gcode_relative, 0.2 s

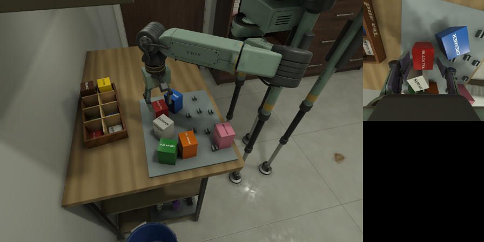R 620 146 900, 0 0 -100, -99 -15 0, 63. Base. Camera 681 687 1410, -17 -64 -75, -97 26 1

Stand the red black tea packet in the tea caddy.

G91 G1 X0.4 Y-0.1 Z-12.7
